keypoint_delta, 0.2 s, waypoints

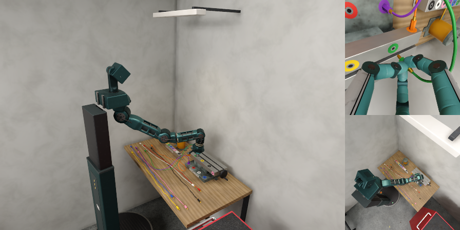R 212 937 1539, -3 72 69, -3 -69 72, 0, tips 0 1 144, 9 5 150, -9 5 150. Base. Camera 1940, 1 37 93, 100 -2 0

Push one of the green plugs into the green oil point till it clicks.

R499515505502528470500468532t500521483i461477457m538478458 B500500500
